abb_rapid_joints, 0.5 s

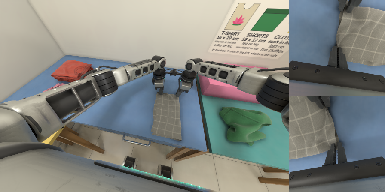R joints 78 18 -102 56 97 -71 -53, 537 -113 798, -8 10 -99, 100 0 -8, 6. L joints 64 1 -70 43 71 -79 -52, 533 -8 796, -8 -21 -97, -100 0 8, 2. Torso joints 411. Base. Head 12 52. Camera 113 16 1277, 60 13 -79, 21 -98 0
T_ROB_R: MoveAbsJ [77.9,17.5,-101.8,55.9,96.9,-70.7,-52.5], vmax, fine, tool0;
T_ROB_R: g_MoveTo 6.3;
T_ROB_L: MoveAbsJ [64.2,0.5,-70.1,43.2,71.3,-79.5,-51.7], vmax, fine, tool0;
T_ROB_L: g_MoveTo 2.5;
Set_torso [411.1];
Set_base [0.0,0.0,0.0];
Set_head [11.9,52.0];

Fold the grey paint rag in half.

T_ROB_R: MoveAbsJ [81.4,23.1,-101.4,66.7,95.4,-71.4,-47.2], vmax, fine, tool0;
T_ROB_R: g_MoveTo 4.0;
T_ROB_L: MoveAbsJ [66.0,6.4,-71.8,55.8,72.9,-82.1,-44.9], vmax, fine, tool0;
T_ROB_L: g_MoveTo 0.7;
Set_torso [410.3];
Set_base [0.1,0.0,0.0];
